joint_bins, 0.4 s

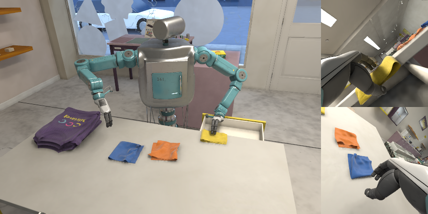R joints 64 83 -61 117 77 -50 12, 471 -351 937, 0 0 -100, 91 41 0, 40, tips 15 19 124, 22 74 125, 4 74 125. L joints 4 63 -51 108 -99 -40 145, 435 259 795, 72 -27 -64, -60 22 -77, 66, tips 15 -7 124, 21 -87 126, 4 -87 125. Torso joints 277. Base. Camera 1570 -64 1618, -88 1 -48, 3 100 -4

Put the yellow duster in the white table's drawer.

128 128 128 128 128 128 128 106 128 128 128 128 128 128 128 128 128 127 130 129 131 129 127 127 144 128 126 128 128 131 128 128 132 128 128 128 128 128
